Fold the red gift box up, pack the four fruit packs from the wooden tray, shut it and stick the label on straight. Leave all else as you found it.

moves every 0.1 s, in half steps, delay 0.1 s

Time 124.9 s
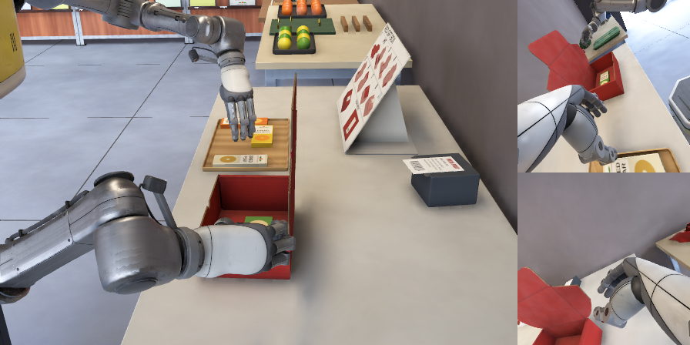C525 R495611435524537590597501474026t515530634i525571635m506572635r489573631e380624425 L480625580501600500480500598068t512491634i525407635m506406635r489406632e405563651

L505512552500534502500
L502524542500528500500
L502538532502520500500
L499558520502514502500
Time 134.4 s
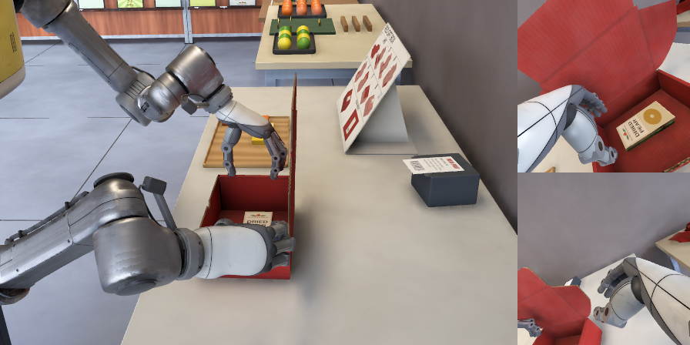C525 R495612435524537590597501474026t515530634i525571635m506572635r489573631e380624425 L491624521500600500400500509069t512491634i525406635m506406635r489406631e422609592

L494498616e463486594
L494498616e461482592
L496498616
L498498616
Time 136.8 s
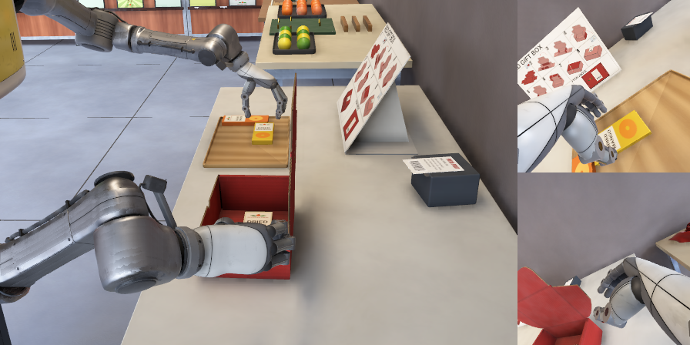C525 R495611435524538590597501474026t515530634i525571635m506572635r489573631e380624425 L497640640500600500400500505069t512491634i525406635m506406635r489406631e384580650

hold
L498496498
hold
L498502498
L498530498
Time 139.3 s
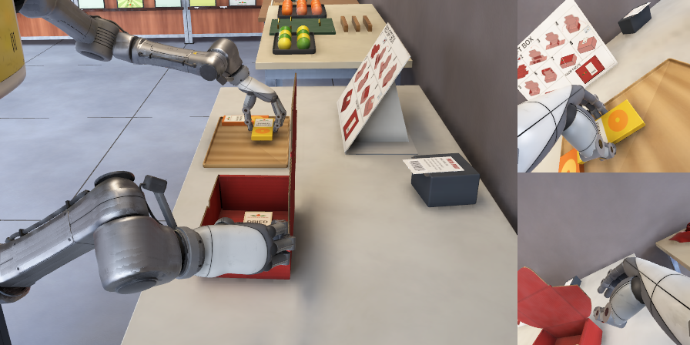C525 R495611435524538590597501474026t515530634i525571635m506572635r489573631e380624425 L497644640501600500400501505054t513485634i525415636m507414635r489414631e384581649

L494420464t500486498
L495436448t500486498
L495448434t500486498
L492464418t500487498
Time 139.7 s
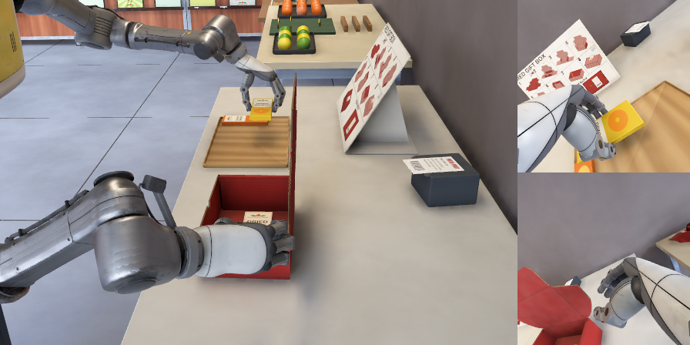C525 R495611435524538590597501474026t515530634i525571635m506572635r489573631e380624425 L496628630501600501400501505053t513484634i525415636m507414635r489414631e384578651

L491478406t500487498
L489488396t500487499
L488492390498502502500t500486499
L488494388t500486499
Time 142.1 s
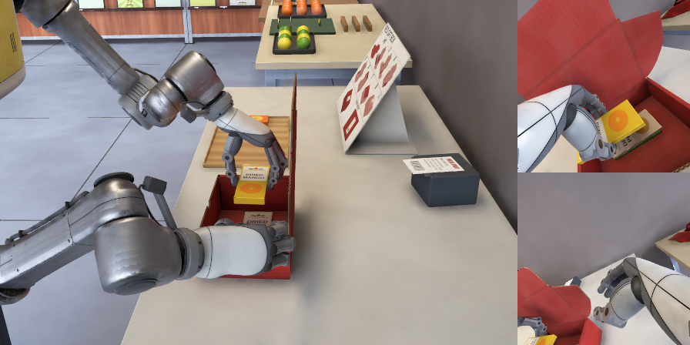C525 R495612435524537590597501474026t515530634i525571635m506572635r489573631e380624425 L491628502499600500400499509054t513484634i525415636m507414635r489414631e427608576

Lt499486498
Lt499486498
Lt499487498
Lt499487498
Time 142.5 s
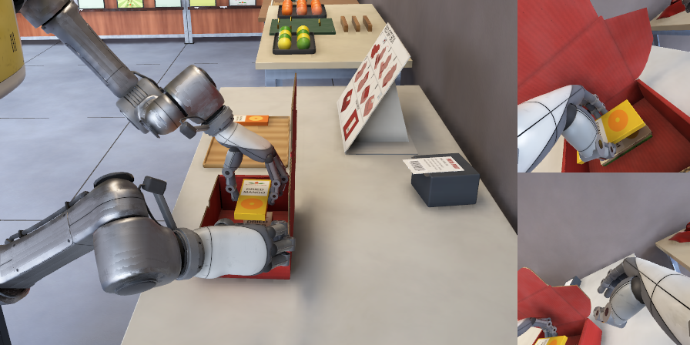C525 R495612435524537590597501474026t515530634i525571635m506572635r489573631e380624425 L491630499500600500400500509054t513484634i525415636m507414635r489414631e426609575

Lt499487499r500501500
L498498504t499486499
Lt499486499
L498498504t499486498m500504499
Lt499487498
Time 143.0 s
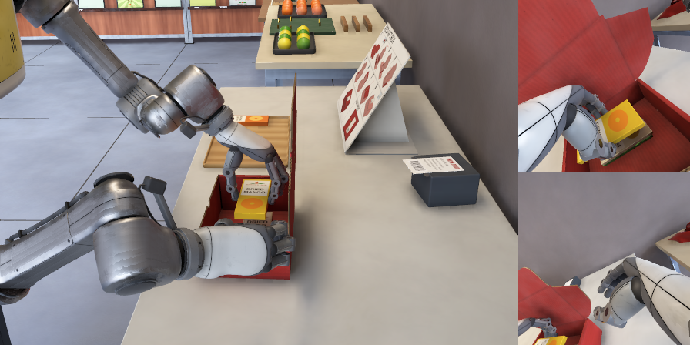C525 R495612435524537590597501474026t515530634i525571635m506572635r489573631e380624425 L491630499500600500400500509054t513484634i525415636m507414635r489414631e426609575

Lt499487498
Lt499487498
L496512502t499486498
L496534502t499486498
L498554502t499487498
L498558502t499487498
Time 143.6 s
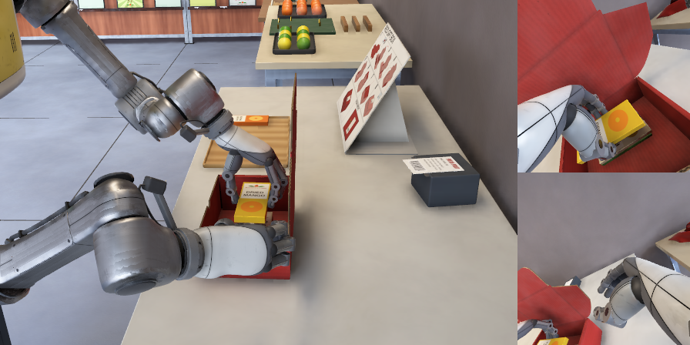C525 R495612435524537590597501474026t515530634i525571635m506572635r489573631e380624425 L491635499500600500400500509053t513484634i525415636m507414635r489414631e424610576

L498550502t499487498
L498538502500500498500t499487498
L498522502t499493500i500504500m500502500r500501500
L498508502t500500501i500500501m500500501r500500501
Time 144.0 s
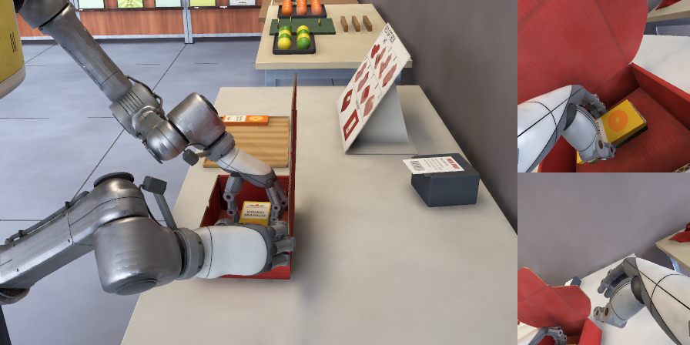C525 R495612435524537590597501474026t515530634i525571635m506572635r489573631e380624425 L491645499500600500400500509054t513485634i525415636m507414635r489414631e421612576

Lt500501500i500499500m500499500r500499500
hold
Lt500500499i500499499m500499499r500498499
Lt500501500i500499500m500498500r500498500
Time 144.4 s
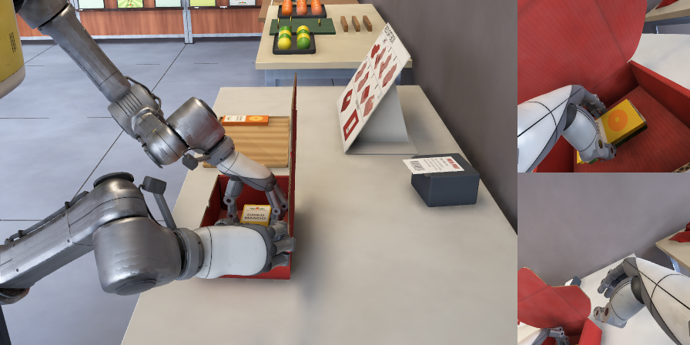C525 R495612435524537590597501474026t515530634i525571635m506572635r489573631e380624425 L491646499500600500400500509057t513486634i525414636m507413635r489413631e421613576

Lt499505500i500494500m500495500r500495500
Li500494500m500495500r500495500
hold
Lt500501500
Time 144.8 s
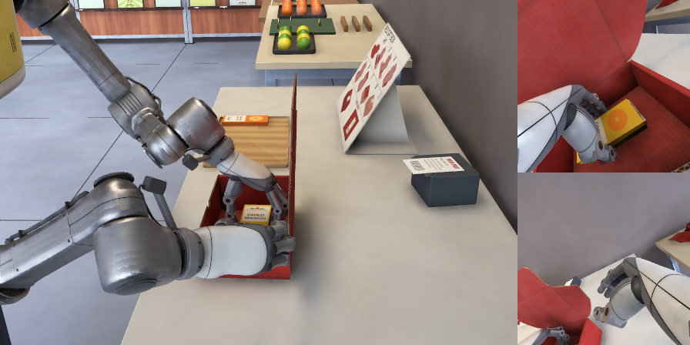C525 R495612435524537590597501474026t515530634i525571635m506572635r489573631e380624425 L491646499500600500400500509068t512491634i525407636m507408635r489407631e421613576

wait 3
L498496500
hold
hold
L498498502
hold
hold
L498484502e512492501
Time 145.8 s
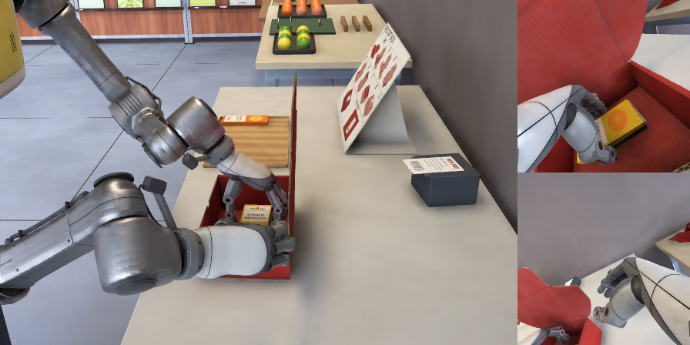C525 R495612435524537590597501474026t515530634i525571635m506572635r489573631e380624425 L491645499500600500400500509068t512491634i525407636m507408635r489407631e421612576

L498466502m500499500r500499500
L498436508500498500500
L495418514500496500500t500501500i500499500
L490420531500492500500
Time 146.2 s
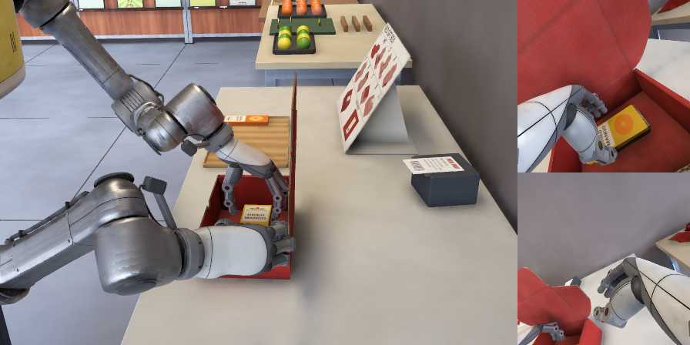C525 R495612435524537590597501474026t515530634i525571635m506572635r489573631e380624425 L491632501501600499400501507068t512491634i525407636m507407635r489406631e424610577

L485438551502488502500
L478460573502482502500e492502534
L475478589500476500500e476508547
L471490602500472500500e463512554
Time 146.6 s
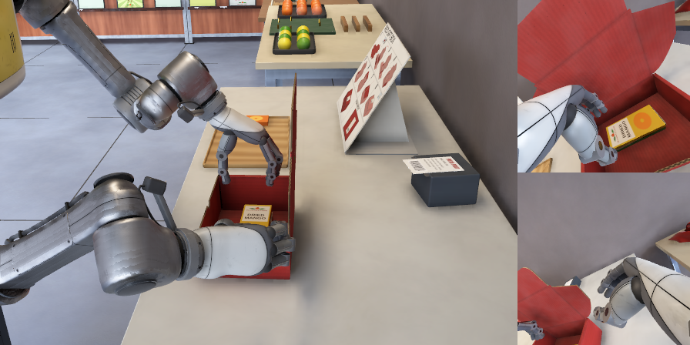C525 R495612435524537590597501474026t515530634i525571635m506572635r489573631e380624425 L487625514501600499400501495069t512492634i525406636m507407635r489406631e422611583

L470496608502472502500e457512554
L468498610502472502500e455512554
L468500610502470500500e453510555
L472498610502470500500
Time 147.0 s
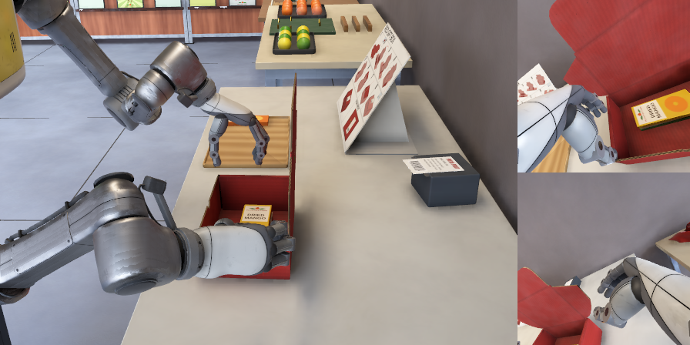C525 R495612435524537590597501474026t515530634i525571635m506572635r489573631e380624425 L481624538501600499404501473069t512492634i525406636m507407635r489406631e412614595

L474498610502470502500
L478500609502470502500
L482500611502470500500e457496550
L486500613502470500500e461492552
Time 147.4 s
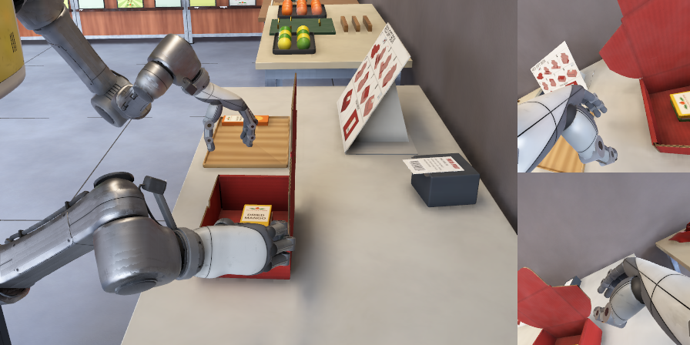C525 R495612435524537590597501474026t515530634i525571635m506572635r489573631e380624425 L477624560500600499411500454069t512492634i525406636m507407635r489406631e402614605

L490500613502470500500e462492546
L496500610502468500500e466490540
L502500610502468500500e472488538
L504502612502468500500e476488535
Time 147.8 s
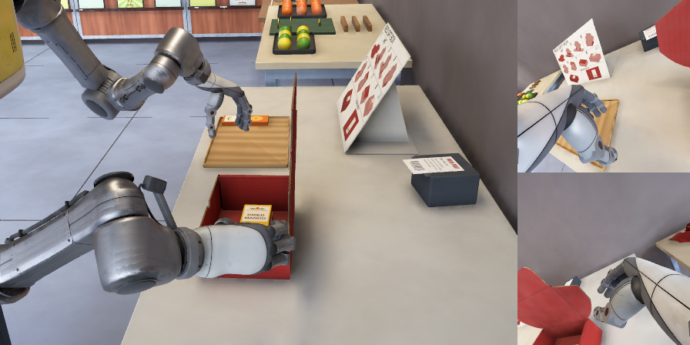C525 R495611435524537590597500474026t515530634i525571635m506572635r489573631e380623425 L476624580500600500422500438069t512492634i525406636m507407635r489406631e394612614

L506502612500468500500e480488531
L508500612502468500500e483486529
L508500612502468500500e489486527
L508500612502468500500e491486526
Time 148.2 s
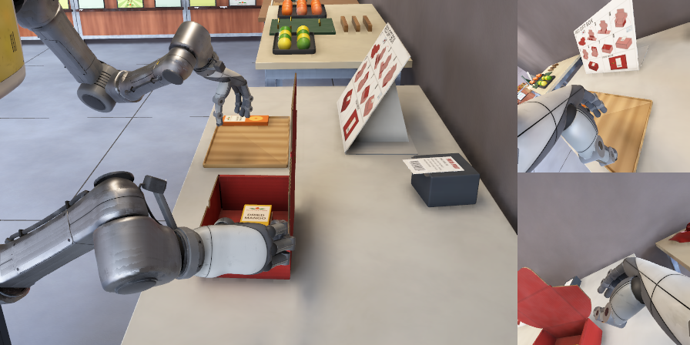C525 R495611435524537590597501474026t515530634i525571635m506572635r489573631e380624425 L478625603500600499438500422069t512492634i525406636m507407635r489406631e390610620

L508500610502470500500e495484524
L508500610502470500500e499484522
L506500612502468500500e503484520
L508500612502468500500e507482520
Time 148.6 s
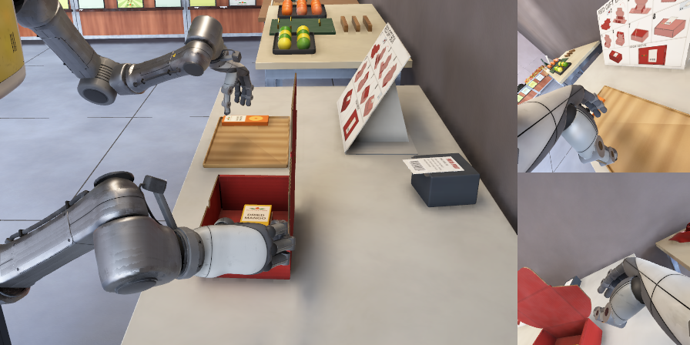C525 R495611435524537590597501474026t515530634i525571635m506572635r489573631e380624425 L480625629499600499459499409069t512492634i525406636m507407635r489406631e389607625

L508500610502468498500e511480519
L508500610502468498500
L508500610502468500500
L508502606502470500500
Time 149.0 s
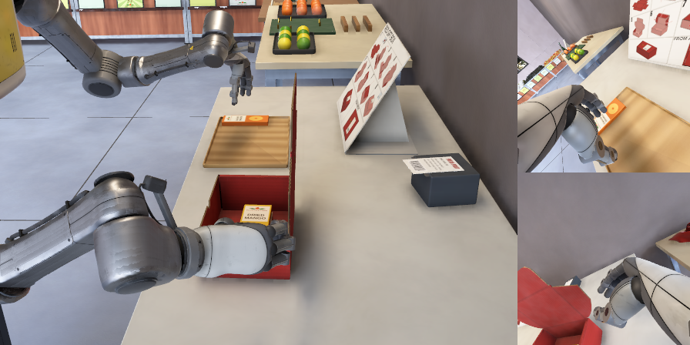C525 R495611435524537590597501474026t515530634i525571635m506572635r489573631e380624425 L482626651500600499480499402069t512492634i525406636m507407635r489406631e392603629

L507510598502472500500
L504524580502476500500e518484509
L503538562504482498500
L502556540504488498500
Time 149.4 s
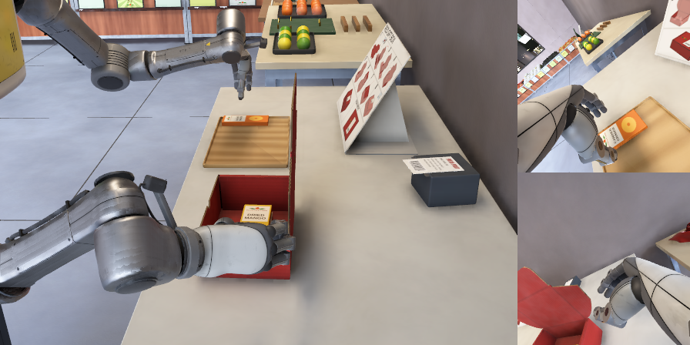C525 R495611435524538590597501474026t515530634i525571635m506572635r489573631e380624425 L483630666500600499494499400069t512492634i525406636m507407635r489406631e395599631

L501566522
L498548506502498500500
hold
hold
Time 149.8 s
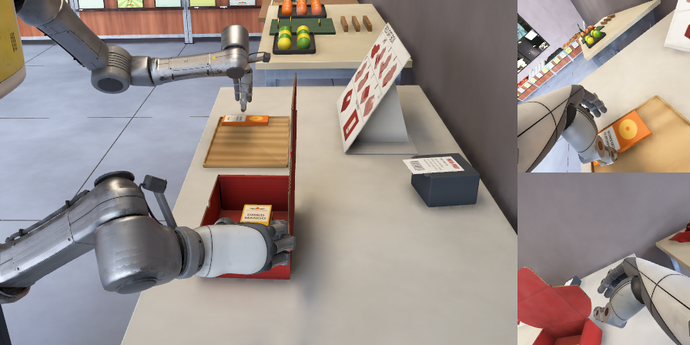C525 R495611435524538590597501474026t515530634i525571635m506572635r489573631e380624425 L484640669500600500497500400069t512492634i525406636m507407635r489406631e395601629

L498498498
hold
hold
L500498496
hold
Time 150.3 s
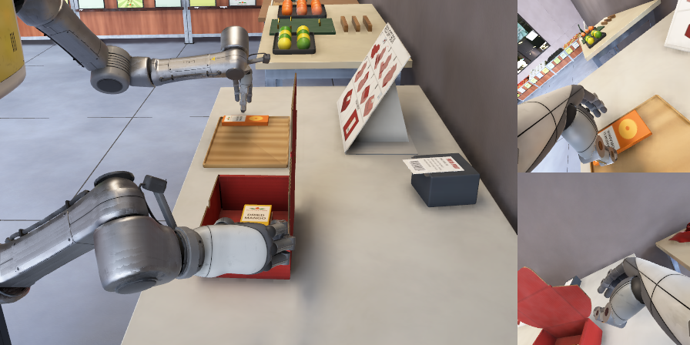C525 R495611435524538590597501474026t515530634i525571635m506572635r489573631e380624425 L484640669500600500497500400069t512492634i525406636m507407635r489406631e395601629

L500496496
hold
hold
hold
L498526500
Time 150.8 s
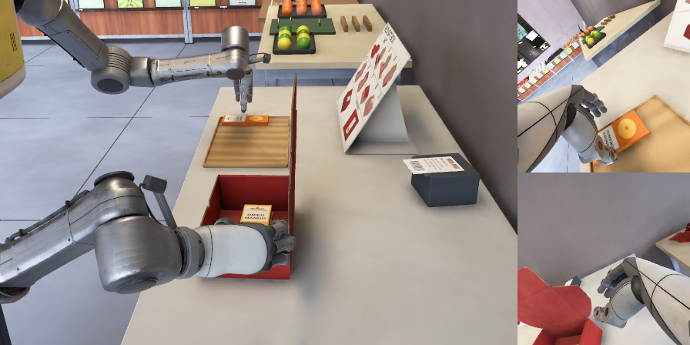C525 R495611435524538590597501474026t515530634i525571635m506572635r489573631e380624425 L484640668500600500497500400069t512492634i525406636m507407635r489406631e396601628

L498552500500502500500
L498554500
L498536496
L497520484e498506494
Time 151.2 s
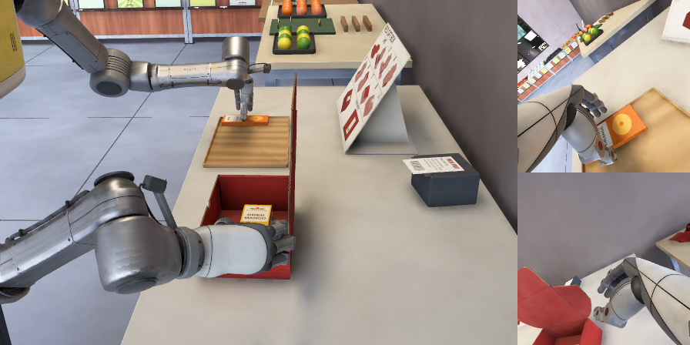C525 R495611435524538590597501474026t515530634i525571635m506572635r489573631e380624425 L484650668500600500496500400069t512492634i525406636m507407635r489406631e395603626

L497512474t500498500i500501500m500502500r500502500
L496506468t500497500m500501500
L496508468t500492500i499505500m500504500
L497508478t500490500i499507500m500505500
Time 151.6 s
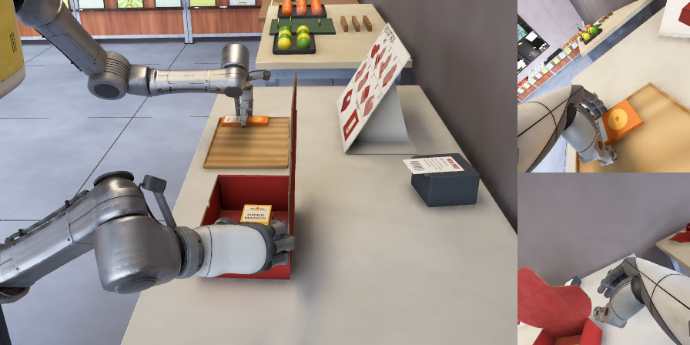C525 R495611435524537590597500474026t515530634i525571635m506572635r489573631e380624425 L484651663500600501496501400067t512489634i525405635m507405635r489408631e394605625

L499508488t500491499i499508500m500506500r500505500
Lt500491499i500509500m500507500r500506500
Lt500492499i500510500m500508500r500507500
Lt500492499i500510499m500508500r500502500
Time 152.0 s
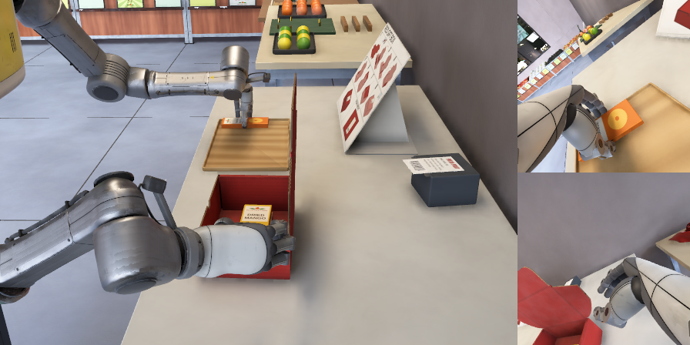C525 R495611435524537590597500474026t515530634i525571635m506572635r489573631e380624425 L484651663500600502496502400056t513481634i525409635m507408634r489411631e394605624

L498500496t500491499i499510499m500507500r500502500
L498490496t500490499
L498464494t500490499m500507500
L498426492t500489498r500502500
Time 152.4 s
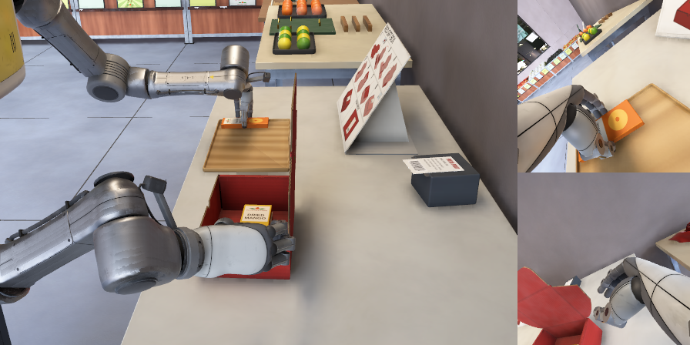C525 R495612435524538590597501474026t515530634i525571635m506572635r489573631e380624425 L484650662500600501496501400054t513482634i525412635m507411635r489412631e394605625

L497406484498504500500t501488498m500505500r500502500e505482520
L495410472498508500500t501488498i500507500e503484518
L494426458500514500500t501488499r500502500e501490510
L495440442500518500500t501488498e498498502
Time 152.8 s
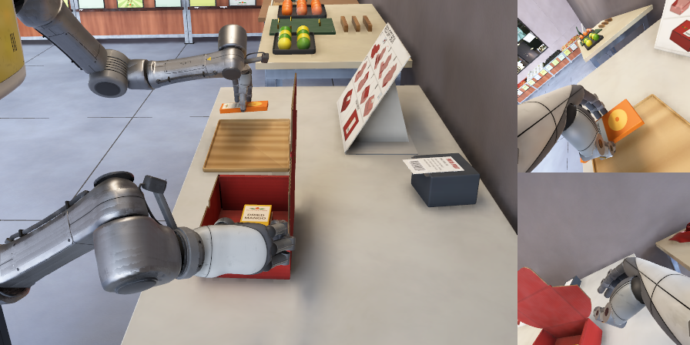C525 R495611435524537590597500474026t515530634i525571635m506572635r489573631e380624425 L483633658500600500492500400054t513482634i525413635m507412636r489413631e394603628

L492456426500522502500t501488498e496504496
L491472410500524502500t501488498e493512490
L489484398498528500500t501488498e491516484
L488492390498532500500t501488499e491518480
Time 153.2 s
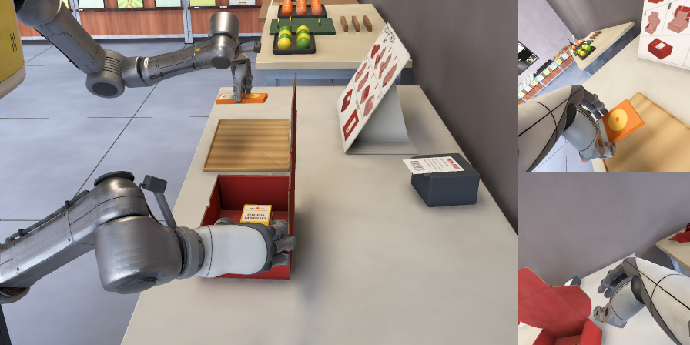C525 R495612435524537590597501474026t515530634i525571635m506572635r489573631e380624425 L482626640500600501474501403054t513482634i525413635m507412636r489414631e392605626

L488494388498532500500t501488499e493518478
L488496388500532502500t501488499e499516478
L488496386498532502500t501488498e503516478
L490496386498534500500t501488498e505516478
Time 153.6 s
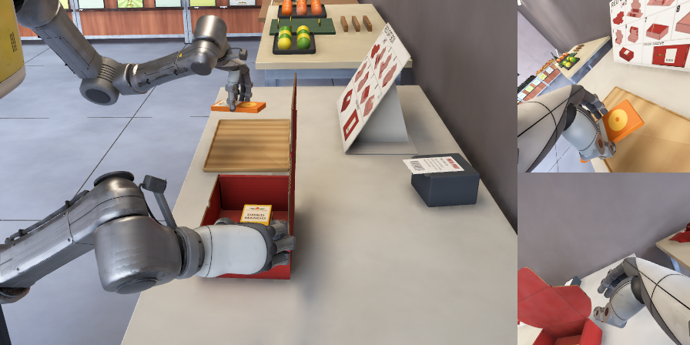C525 R495611435524537590597501474026t515530634i525571635m506572635r489573631e380624425 L480625617500600501453501412054t513482634i525413635m507412636r489414631e390608622

L490496386498534500500t501488498e509514476
L488498386498534500500e513514473
L488496388498532500500e517512471
L488496386498532500500e520512469
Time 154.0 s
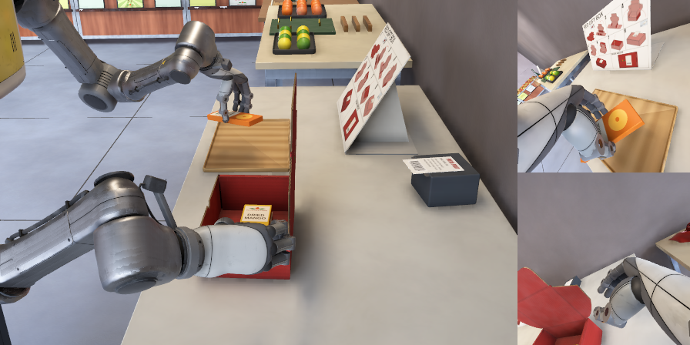C525 R495612435524537590597501474026t515530634i525571635m506572635r489573631e380624425 L478625597501600501436501423054t513482634i525413635m507412636r489414631e392611617

L490496386500534500500
L492498388500534502500
L496498388498532502500
L500496390498532500500e538508460
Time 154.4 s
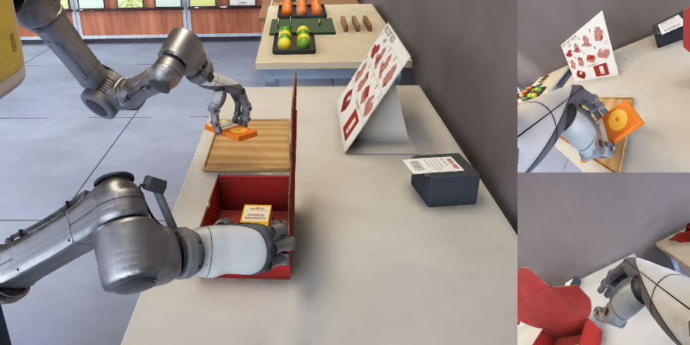C525 R495612435524537590597501474026t515530634i525571635m506572635r489573631e380624425 L476625574500600501420501440054t513482634i525413635m507412636r489414631e397614609

L504496390498532500500e542504460
L508498389498532500500e546502456
L514498389498532500500e548500451
L518498391498532500500e547498449
